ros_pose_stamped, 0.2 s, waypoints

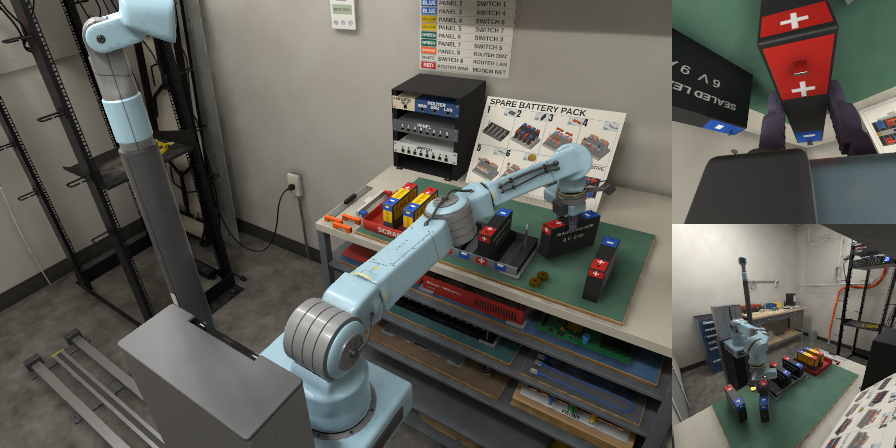R 768 -234 114, 15 -12 -98, 56 83 -1, 34. Base. Camera -372 -425 836, 64 55 -54, 60 -79 -9
pose: {position: {x: 0.7684, y: -0.2337, z: 0.1139}, orientation: {x: 0.289, y: 0.952, z: -0.034, w: 0.091}}
gripper: {position: 0.0336}
base: {forward: 0.0000, left: 0.0000, turn_left: 0.000}

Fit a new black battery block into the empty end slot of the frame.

pose: {position: {x: 0.7683, y: -0.2339, z: 0.1288}, orientation: {x: 0.290, y: 0.952, z: -0.032, w: 0.097}}
gripper: {position: 0.0249}
base: {forward: 0.0000, left: 0.0007, turn_left: 0.000}
